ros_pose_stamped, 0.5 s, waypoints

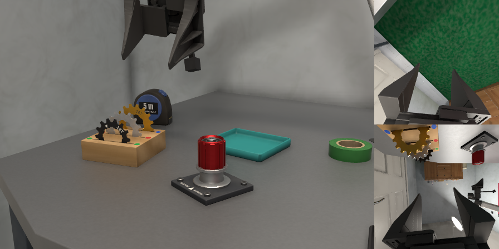R 461 -403 152, 53 73 -43, -84 53 -14, 75. L 398 294 108, 0 1 -100, 1 100 1, 75. Camera 517 270 232, -16 -95 -26, -99 17 -2
right_pose: {position: {x: 0.4610, y: -0.4032, z: 0.1525}, orientation: {x: -0.441, y: 0.723, z: 0.201, w: 0.492}}
right_gripper: {position: 0.0750}
left_pose: {position: {x: 0.3980, y: 0.2944, z: 0.1082}, orientation: {x: -0.006, y: -1.000, z: -0.005, w: 0.001}}
left_gripper: {position: 0.0750}

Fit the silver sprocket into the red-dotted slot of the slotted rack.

finished: true
